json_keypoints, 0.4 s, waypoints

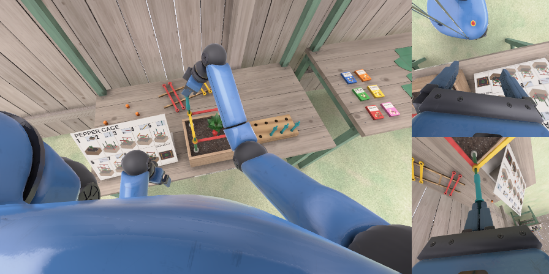R 557 185 1077, 5 49 -87, -99 12 0, 7. L 212 238 935, 0 0 -100, 0 100 0, 94. Base. Camera 92 13 1653, 43 9 -90, 19 -98 0
{"right": {"points": [550.7, 126.9, 1181.7, 570.7, 183.7, 1077.0, 543.5, 186.9, 1077.1]}, "left": {"points": [212.1, 238.5, 1054.7, 212.1, 295.4, 934.7, 212.1, 181.4, 934.7]}, "base": [0.0, 0.0, 0.000]}

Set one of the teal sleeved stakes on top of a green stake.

{"right": {"points": [550.7, 125.8, 1178.3, 567.3, 183.2, 1073.7, 547.5, 185.6, 1073.8]}, "left": {"points": [212.0, 238.0, 1054.9, 212.0, 295.0, 934.9, 212.0, 181.0, 934.9]}, "base": [0.0, -0.1, 0.000]}
